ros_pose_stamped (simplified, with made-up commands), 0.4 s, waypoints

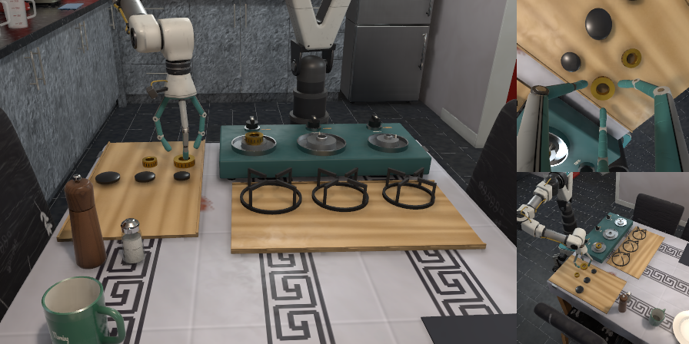R 374 -524 51, 0 0 -100, -100 4 0, 68, tips 0 -41 199, 35 20 199, -35 21 199. Base. Camera 1538 -694 549, -86 28 -44, 30 95 1
pose: {position: {x: 0.3742, y: -0.5239, z: 0.0512}, orientation: {x: 0.694, y: -0.720, z: 0.001, w: 0.002}}
gripper: {position: 0.0684}
thumb: {thumb_x: 0.0000, thumb_y: -0.0406, thumb_z: 0.1994}
index: {index_x: 0.0349, index_y: 0.0205, index_z: 0.1995}
middle: {middle_x: -0.0351, middle_y: 0.0207, middle_z: 0.1995}
base: {forward: 0.0000, left: 0.0000, turn_left: 0.000}

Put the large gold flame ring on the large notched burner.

pose: {position: {x: 0.3735, y: -0.5234, z: 0.0213}, orientation: {x: 0.705, y: -0.710, z: -0.001, w: 0.002}}
gripper: {position: 0.0690}
thumb: {thumb_x: 0.0000, thumb_y: -0.0402, thumb_z: 0.1994}
index: {index_x: 0.0351, index_y: 0.0207, index_z: 0.1995}
middle: {middle_x: -0.0348, middle_y: 0.0210, middle_z: 0.1994}
base: {forward: 0.0001, left: -0.0001, turn_left: 0.000}
